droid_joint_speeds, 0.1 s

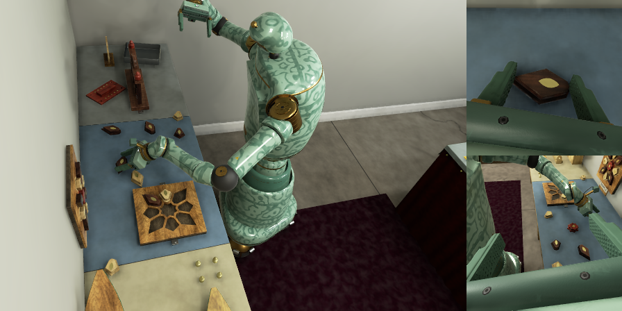R joints 66 62 -10 116 -75 100 -74, 396 -229 387, 0 92 -40, 97 10 23, 110. L joints 75 40 -83 90 35 -50 -104, 697 165 28, 79 -19 -58, -23 -97 0, 69. Torso joints 242. Base. Camera 550 1148 1161, -20 -65 -73, -98 14 14

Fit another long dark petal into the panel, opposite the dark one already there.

[-0.01, 0.01, 0.01, 0.01, 0.01, 0.00, 0.00, 0.00, 0.12, 0.08, 0.03, 0.18, 0.19, -0.21, 0.03, 0.46, 0.000, 0.000, 0.000, 0.00]
